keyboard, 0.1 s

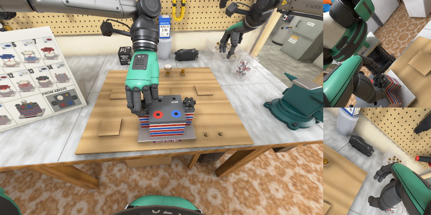R 288 250 553, 0 100 0, -6 0 100, 45, tips 15 17 124, 24 77 125, 7 77 126, -10 40 66, -22 39 60. L -55 257 243, 7 100 -4, 17 3 99, 45, tips 15 -17 124, 24 -76 125, 6 -77 125, -10 -40 66, -21 -39 60. Base. Head 3 44. Camera 395, 0 75 66, 100 0 0

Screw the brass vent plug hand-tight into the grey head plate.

L> q12
